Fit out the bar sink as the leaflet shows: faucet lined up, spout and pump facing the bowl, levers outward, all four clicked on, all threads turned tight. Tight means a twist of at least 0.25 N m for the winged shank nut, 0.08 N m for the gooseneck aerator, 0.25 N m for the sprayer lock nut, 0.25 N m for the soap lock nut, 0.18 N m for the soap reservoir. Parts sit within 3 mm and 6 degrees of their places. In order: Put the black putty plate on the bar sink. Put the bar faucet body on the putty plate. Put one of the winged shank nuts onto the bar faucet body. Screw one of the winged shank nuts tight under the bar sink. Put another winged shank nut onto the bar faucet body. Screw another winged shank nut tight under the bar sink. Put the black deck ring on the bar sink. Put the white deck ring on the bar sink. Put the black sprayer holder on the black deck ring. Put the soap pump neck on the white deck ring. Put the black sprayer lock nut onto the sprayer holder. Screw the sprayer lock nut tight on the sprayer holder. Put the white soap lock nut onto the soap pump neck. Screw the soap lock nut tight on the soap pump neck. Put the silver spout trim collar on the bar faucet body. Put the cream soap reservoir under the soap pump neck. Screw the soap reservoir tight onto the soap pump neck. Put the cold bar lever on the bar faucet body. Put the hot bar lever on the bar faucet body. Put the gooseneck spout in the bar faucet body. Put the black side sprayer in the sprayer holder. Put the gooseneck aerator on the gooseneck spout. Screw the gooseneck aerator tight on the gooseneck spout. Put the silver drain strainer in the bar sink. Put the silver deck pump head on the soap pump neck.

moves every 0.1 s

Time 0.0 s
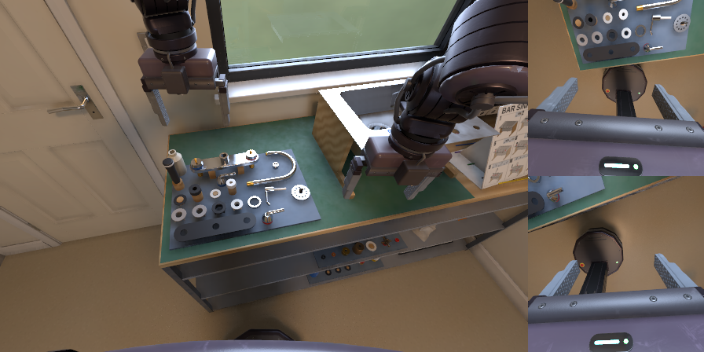C551 R556594313500600500600500499110e607504260 L468573342500600500600500499110e424497279 E501550

R499499499 L499499499
E499504
L499500498 E498510
E497513
hold
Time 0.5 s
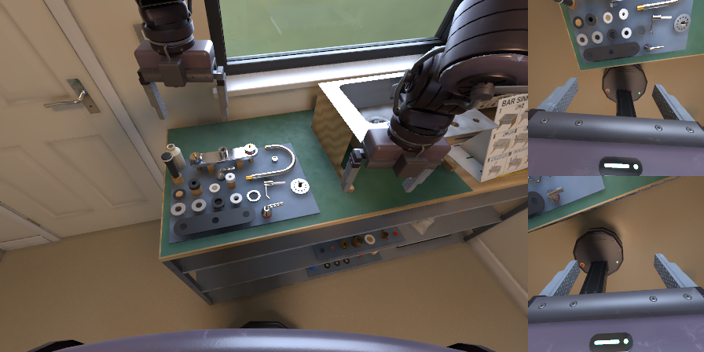C552 R556593314500600500600500500110e607503261 L467572342500600500600500500110e423496278 E500552

hold
hold
hold
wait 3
B502500502
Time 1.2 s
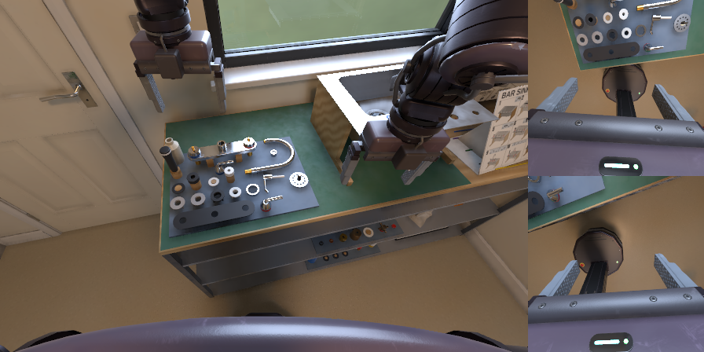C553 R555593314500600500600500500110e607503262 L466572342500600500600500500110e423496278 E500553

B509499510
B519499522
L499501503 B529499534
B536499542
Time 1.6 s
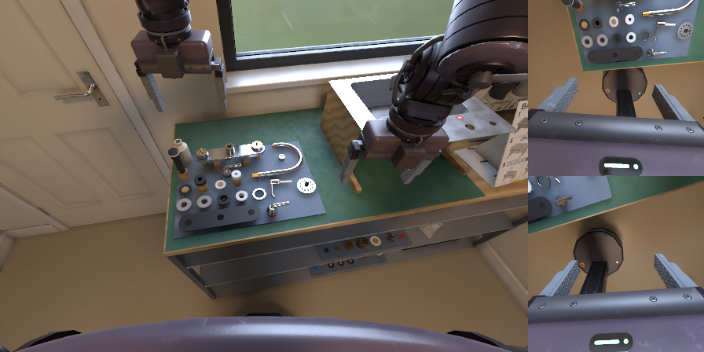C553 R555592316500600500600500500110e606503265 L466571343500600500600500500110e423496281 E500553

B540498546
B539498545
R499498495 B534499540
B526499531
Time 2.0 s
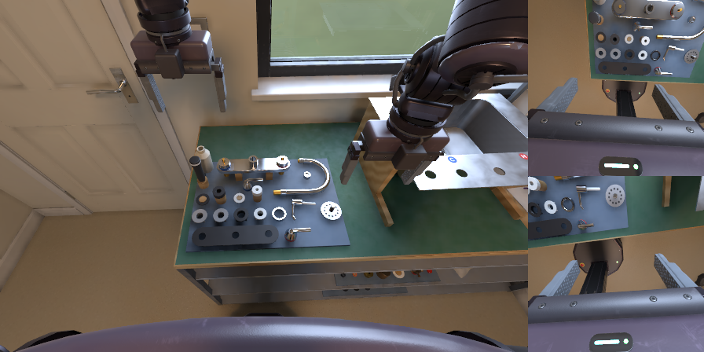C554 R555593314500600499600500500110e607503260 L466572342500600499600500500110e423496276 E500553

B517499520
hold
hold
hold
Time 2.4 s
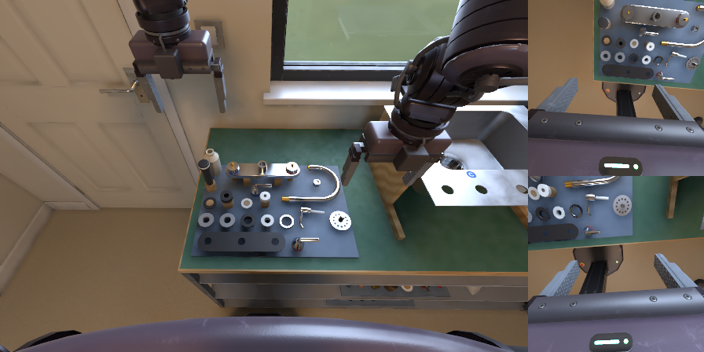C553 R556592313500600500600500500110e608503260 L467571341500600500600500500110e423496277 E500553

hold
hold
hold
hold
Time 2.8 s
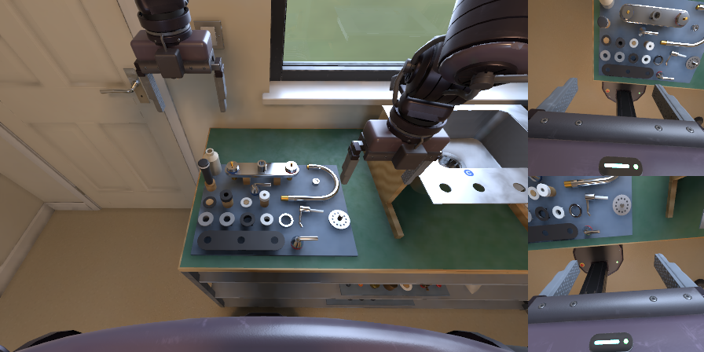C553 R556593315500600500600500500110e607503262 L467572342500600500600500500110e424496278 E500553

hold
hold
R500500498 L500500497
R500505499e498506503 L499506499e503507503
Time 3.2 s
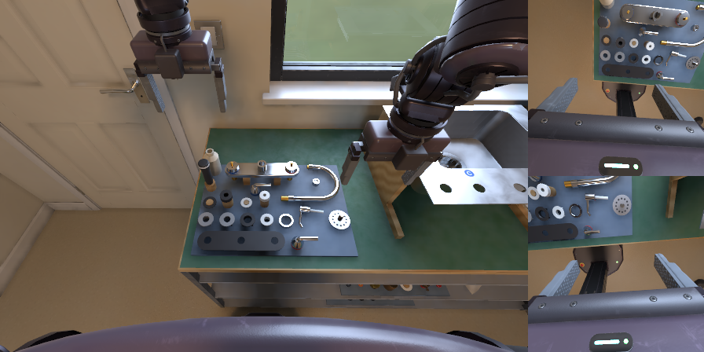C553 R556593314500600500600500500110e607503262 L467572342500600500600500500110e423496279 E500553

R499514500e498514503 L499514500e503515502
R499520500e498519503 L499520500e503521502
R499521499e498520502 L499521499e502522502
R499518498e499520501 L499518498e502521501
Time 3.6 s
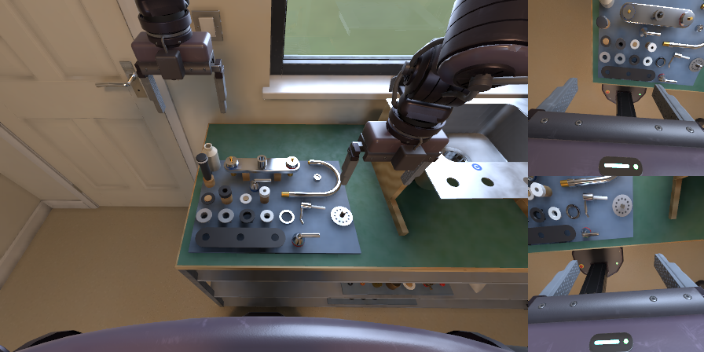C553 R556593314500600500600500500110e607503262 L466572342500600500600500500110e423496278 E500553

R499511498e499514501 L500511498e503514501
R500503498
hold
L499500498
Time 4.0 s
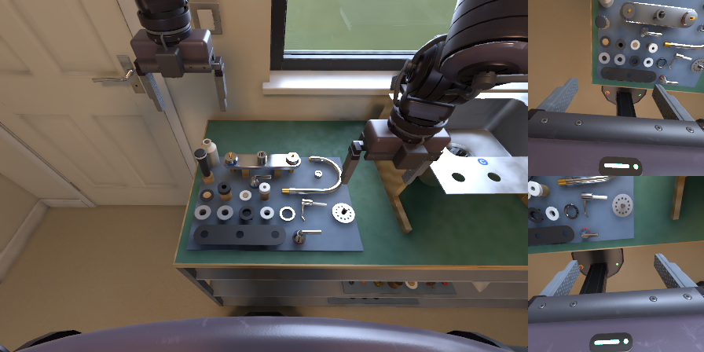C553 R556592314500600500600500500110e607503262 L467571342500600500600500500110e424496278 E500553

R499500499
hold
R500500501501499500460 L500501498500501500460
R504501504504498501460 L501505496500504500460
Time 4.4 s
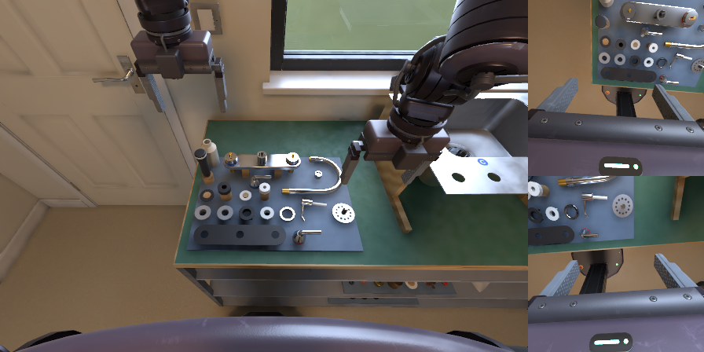C553 R556593315500600500600500501110e607503262 L467572342500600500600500500110e424496278 E500553

R509503509507496502460 L502509494500508500460
R513504516510494502500 L504514492500511500500
R517505520513493503500 L505519490500514500500
R519506523515491504469 L505521489500516500463
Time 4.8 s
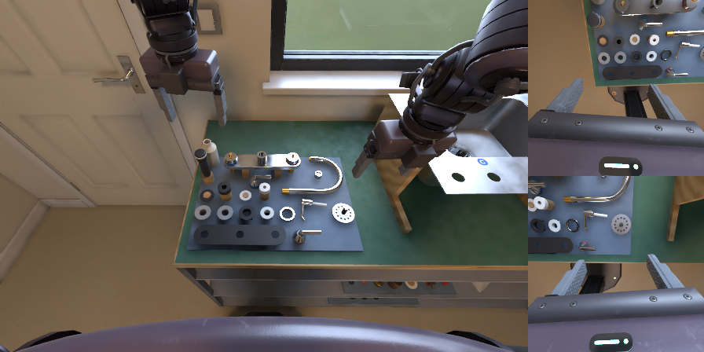C553 R560594321496599512600503508089e614508257 L468577340500600500599500486095e421498279 E500553

R519506524516491504500 L506522488500518499500
R519506524516491503500 L506522488500518499500
R519505524516491503500 L505523488500517500500
R519504524516491504500 L505523489500517500500
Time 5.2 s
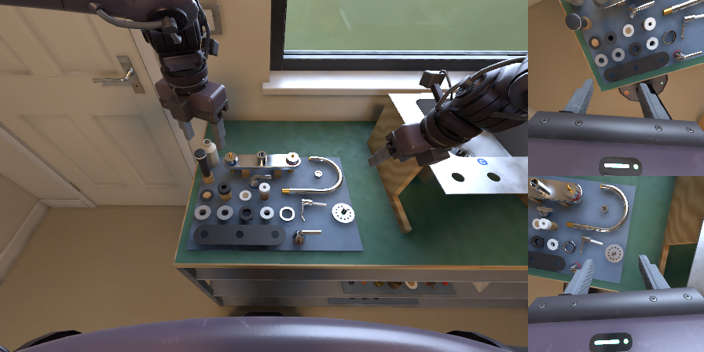C553 R570598333486592536597505525065e625522249 L471588335500600500590500457065e419500281 E500553

R519505524516491504500 L505523489500518500500e496511510
R519505523516491503500 L505522488501518500500
R517504521516491503500 L505522488500517499500
R512504517516491504500 L504522488500517499500
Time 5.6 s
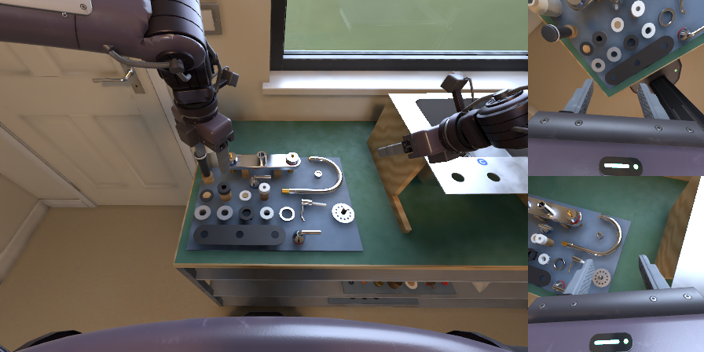C553 R578600344474580554592503540065e632546241 L474599330500600500575500434065e417504285 E500553

R502506510515491506500e496584487 L504523489500518500500
R489507498514491507500e487575481 L505522489500518500500
R478508485513491508500 L505522488500517500500
R466507475512492509500 L504522488500517500500
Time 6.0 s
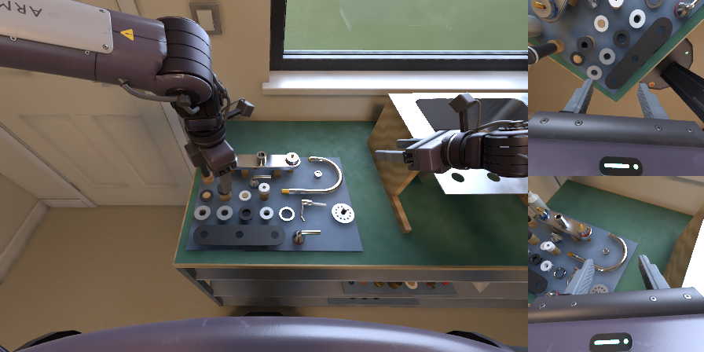C553 R575604344457563565585503553065e627581232 L476609325500600500554500416065e418507287 E500553

R458507469512492510500 L504523488500518500500
R456507467511491511500 L505522488501518499500e505511510
R456507467511491512500 L505522488501517499500e503514511
R456508467511492512500 L506522489500517500500e506513512
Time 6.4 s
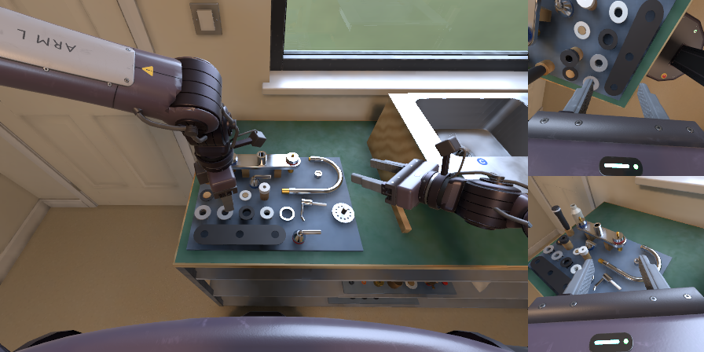C553 R556607331440543567576507564065e612600214 L479619321500600500530500404065e420511292 E500553

R457508466511492511500 L505522490500517500500e510510511
R457507466511491511500 L505521490500516500500
R457507466511491511500 L504517490500514500500
R458507466511491511500 L502513493500510500500
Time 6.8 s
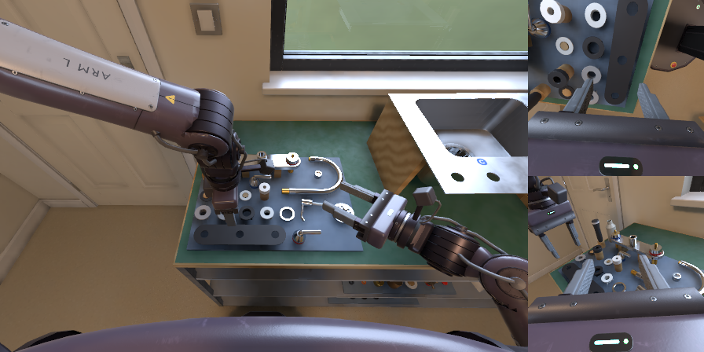C553 R538611316426520564566507575065e596605197 L482629317499600500505500400065e425515296 E500553

R458507465511491511500 L501508496500506499500e500509505
R458508465511491511500 L500503498e498507503
R459508465511491511500 L499500499500501500500
R461507467511492510500 L500499499
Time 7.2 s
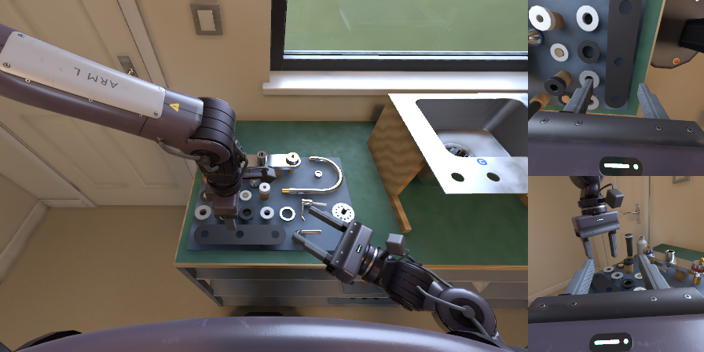C553 R522614303417499556556505583065e588603189 L482631316500600499500499400065e425517298 E500553

R467506471509493509500
R476504478506494507500
R484503485504496504500
R492501493
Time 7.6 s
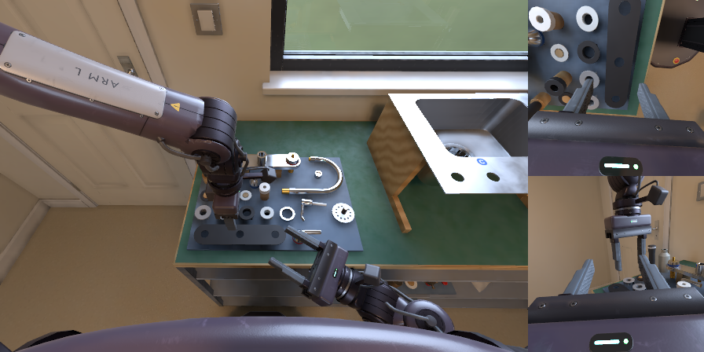C553 R508616291414481547548501588065e586604188 L482631316500600499499499400065e425517298 E500553

hold
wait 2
R500500499
hold
R500500498 L499499498
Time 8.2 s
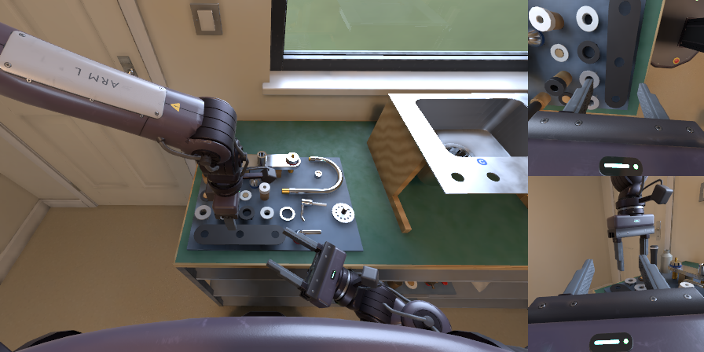C553 R508617291413481546547500588065e586604188 L482631316500600499499499400065e425517298 E500553

hold
hold
hold
L501509498501500500500
L502520496
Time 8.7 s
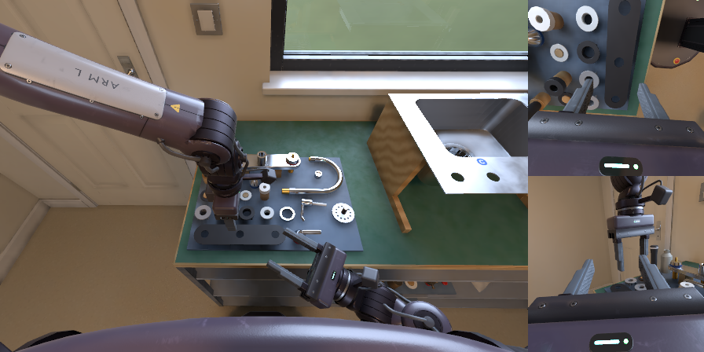C553 R508617291413481546547500588065e586604188 L483633315500600500499500400065e425518299 E500553

L503528495
L504530496
L502524497
L501515497
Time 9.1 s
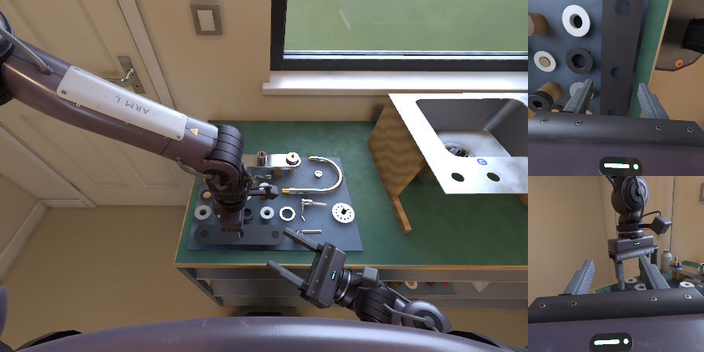C553 R508617291413481546547500588065e586604188 L484645314500600500499500400065e429526303 E500553

L500507498
hold
hold
hold
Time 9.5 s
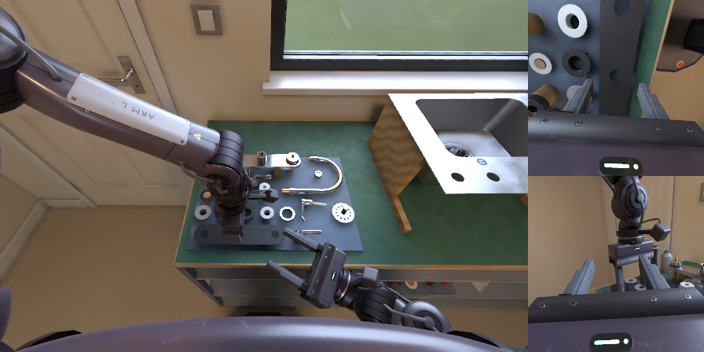C553 R508617291413481546547500588065e586604188 L484647314500600500499500400065e429527304 E500553

L499502500e495509502
L499506499e493514503
L500511499e495516504
L500514499
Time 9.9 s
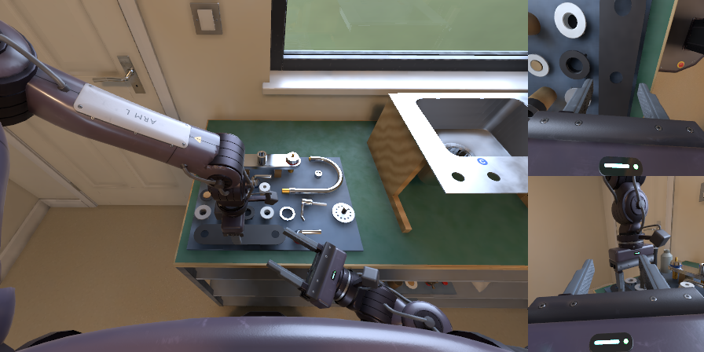C553 R508616291413481546547500588065e586604188 L484650314500600500499500400065e428532305 E500553

L500516499
L500517499
L500514499
L500510499e496512502
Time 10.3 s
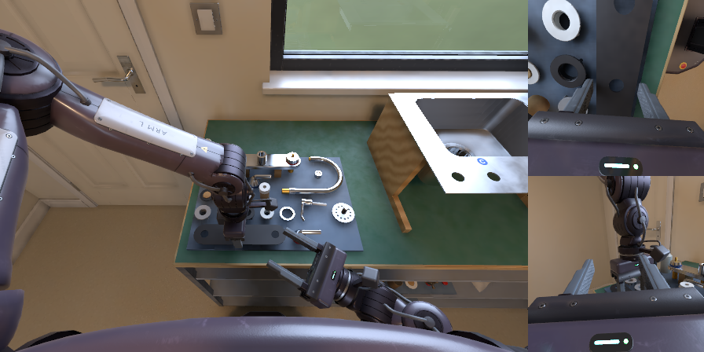C553 R508616291413481546547500588065e586604188 L484656314500600500499500400065e429537307 E500553

L499507499e495514502
L499504499e495510501
hold
L500500499
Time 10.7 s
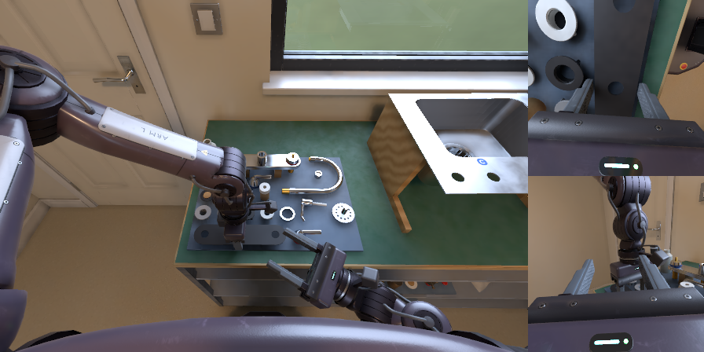C553 R508617291413481546547500588065e586604188 L484659314500600500499500400065e428542307 E500553

L500499500
L500500499500500499460
L499500499500500499460
L499499499500500500460
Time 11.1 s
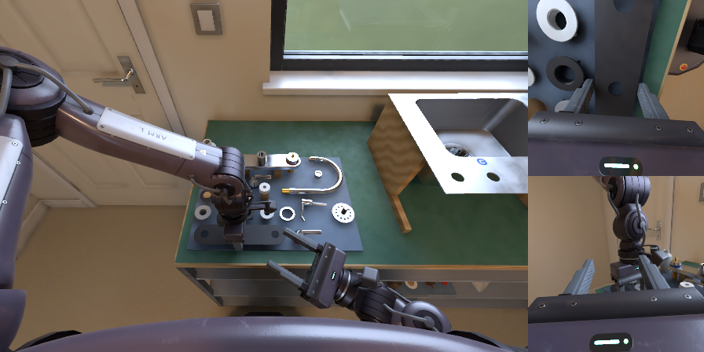C553 R508617291413481546547500588065e586604188 L484659314501600500499500400061e427542307 E500553

hold
L500499499501500500490
L500500499501500500490
L499500499500500500490
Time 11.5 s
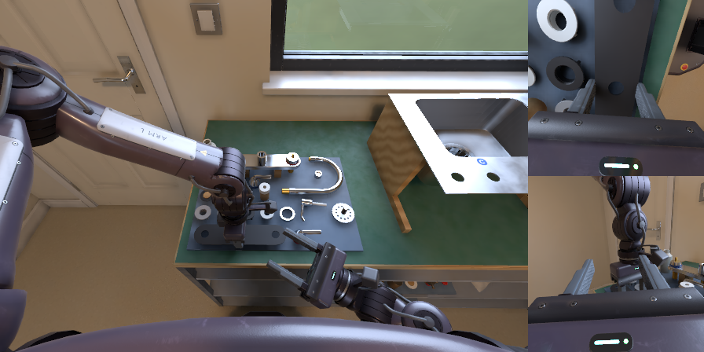C553 R508617291413481546547500588065e586604188 L484659314500600501499501400057e427542307 E500553

hold
hold
L500499500
hold
hold
